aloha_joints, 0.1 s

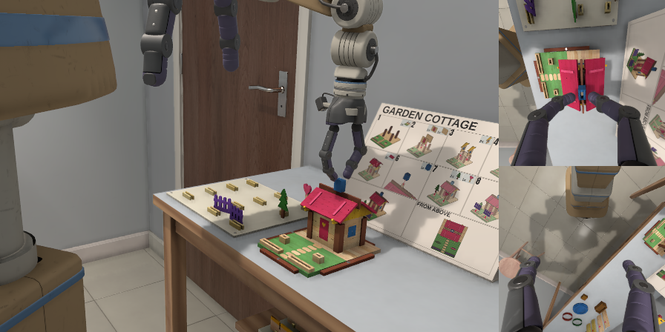R joints 130 -1 -108 93 -69 39 96, 346 -50 386, 0 0 -100, 0 100 0, 126, tips 0 -74 146, 0 74 147. L joints 86 56 -106 73 -72 5 -18, 395 478 146, -2 -3 -100, 58 81 -4, 19, tips 0 18 145, 0 -18 146. Torso joints 628. Base. Camera 536 -445 417, -32 91 -28, 94 34 3
[1.508, 0.969, -1.843, 1.267, -1.260, 0.090, -0.310, 0.15, 0.000, 0.018, 0.145, 0.000, -0.018, 0.146, 2.274, -0.021, -1.879, 1.631, -1.200, 0.677, 1.671, 1.00, 0.000, -0.074, 0.146, 0.000, 0.074, 0.147, 0.628, 0.000, 0.000, 0.000]

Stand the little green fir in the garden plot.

[1.508, 0.966, -1.844, 1.260, -1.260, 0.093, -0.314, 0.16, 0.000, 0.019, 0.146, 0.000, -0.017, 0.146, 2.274, -0.021, -1.879, 1.632, -1.200, 0.677, 1.671, 1.00, 0.000, -0.074, 0.146, 0.000, 0.074, 0.147, 0.628, 0.000, 0.000, 0.000]
